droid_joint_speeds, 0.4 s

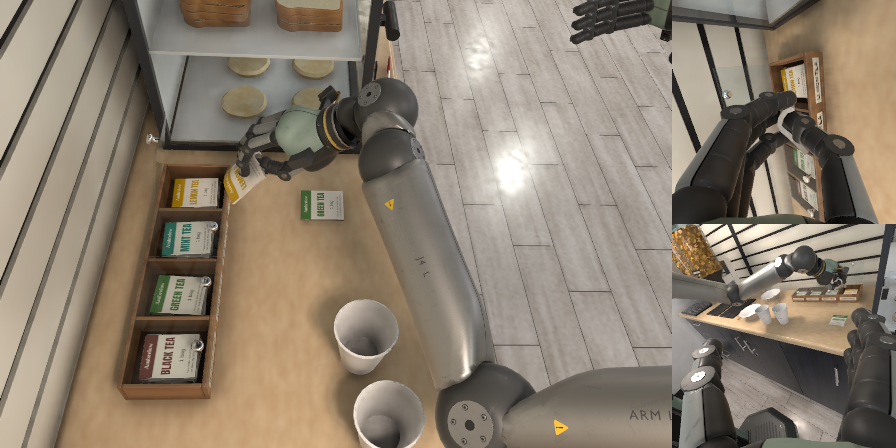R joints 13 56 3 119 -61 35 159, 466 -162 1206, 15 97 -17, 96 -19 -23, 126, tips 0 -75 145, 23 74 147, 0 74 147, -23 74 147. L joints 43 28 -37 88 -16 -79 72, 766 276 1047, 69 35 -63, -57 -27 -78, 1, tips 0 8 146, 23 3 145, 0 -10 149, -23 3 145. Torso joints 821. Camera 322 618 1630, 38 -47 -80, -72 -69 6

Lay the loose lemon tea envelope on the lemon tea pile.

[-0.02, 0.00, 0.00, 0.00, 0.00, 0.00, -0.01, 0.00, 0.000, 0.000, 0.000, 0.000, 0.000, 0.000, 0.000, 0.000, 0.000, 0.000, 0.000, 0.000, 0.49, -0.25, -0.34, -1.07, 0.21, 0.43, 0.04, 1.00, 0.000, 0.000, 0.000, 0.000, 0.000, 0.000, 0.000, 0.000, 0.000, 0.000, 0.000, 0.000, 0.005]
